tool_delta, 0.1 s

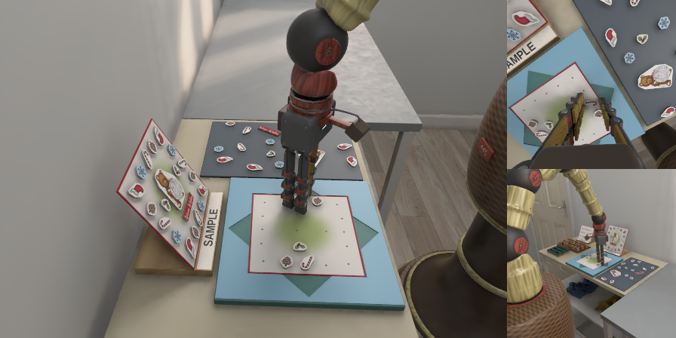R 88 461 504, 1 100 0, 54 0 84, 34. Camera 495, 0 63 78, 100 0 0

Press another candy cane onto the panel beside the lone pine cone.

R500500500500500500503
